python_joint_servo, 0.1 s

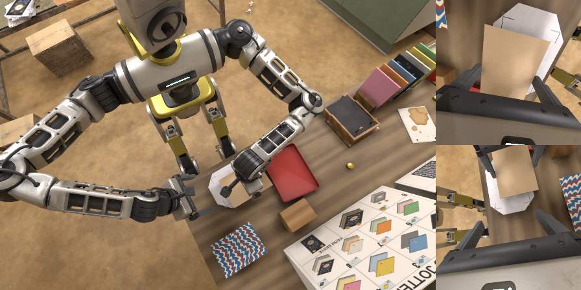R joints 116 44 -126 112 -48 42 -54, 397 -78 113, -6 57 -82, 99 10 0, 110. L joints 68 26 -69 103 73 -104 167, 418 75 67, 0 0 -100, -100 -10 0, 108. Torso joints 371. Base. Camera 551 -19 806, -38 8 -92, 40 91 -8
right.servo_j([2.016, 0.769, -2.201, 1.951, -0.846, 0.738, -0.945])
right.gripper.move(0.110)
left.servo_j([1.191, 0.447, -1.205, 1.790, 1.269, -1.823, 2.908])
left.gripper.move(0.108)
torso.move(0.371)
base.move(0.000, 0.000, 0.000)

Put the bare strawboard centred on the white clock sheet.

left.servo_j([1.181, 0.439, -1.212, 1.802, 1.260, -1.820, 2.927])
left.gripper.move(0.104)
